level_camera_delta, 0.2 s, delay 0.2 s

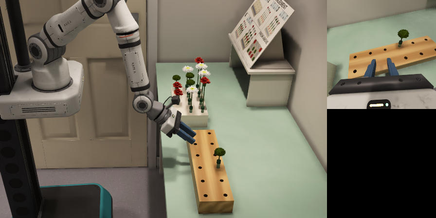R 116 836 1146, 79 61 -11, -14 0 -99, 32. Base. Camera 1750, 1 53 85, 100 -2 0

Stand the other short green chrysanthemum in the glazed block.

R534498424501502501500 B500500500
